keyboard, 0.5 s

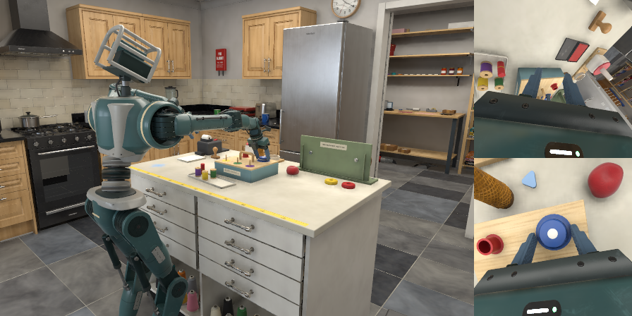R 141 418 1769, 29 91 30, 74 -2 -67, 64. L -245 314 1894, 53 83 19, 45 -46 76, 40. Base. Camera 512, 0 23 97, 100 0 0

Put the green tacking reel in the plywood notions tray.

R> a21 r54 s8 k1 j1 x18
